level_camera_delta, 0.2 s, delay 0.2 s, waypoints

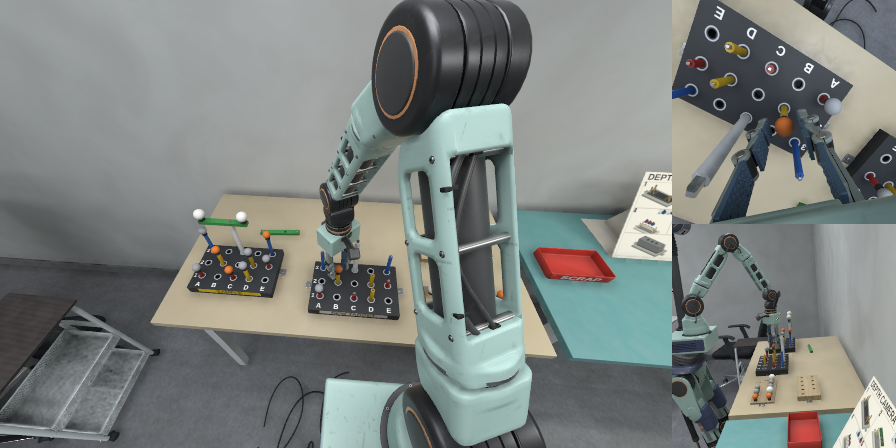R 7 641 411, 0 100 -1, -76 0 -65, 38. Base. Camera 757, 0 74 67, 100 0 0

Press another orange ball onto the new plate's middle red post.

R507456499501499501500 B500500499
